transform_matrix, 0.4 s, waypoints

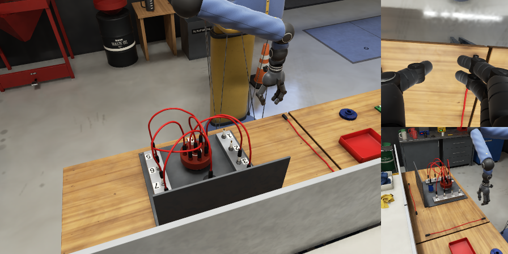R 621 -131 130, 0 0 -100, -1 100 0, 42, tips 0 -33 176, 15 32 178, -15 31 178. Base. Camera 1610 -819 1003, -72 19 -67, 30 95 -4
matrix: -1.000 -0.008 -0.001 0.621 -0.008 1.000 -0.003 -0.131 0.001 -0.003 -1.000 0.130; gripper: 0.042; thumb: 0.000 -0.033 0.176; index: 0.015 0.032 0.178; middle: -0.015 0.031 0.178
base: 0.000 0.000 0.000

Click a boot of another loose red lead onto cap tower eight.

matrix: -1.000 -0.008 -0.001 0.622 -0.008 1.000 -0.001 -0.133 0.001 -0.001 -1.000 0.129; thumb: 0.000 -0.034 0.177; middle: -0.015 0.032 0.178
base: 0.000 0.018 0.000
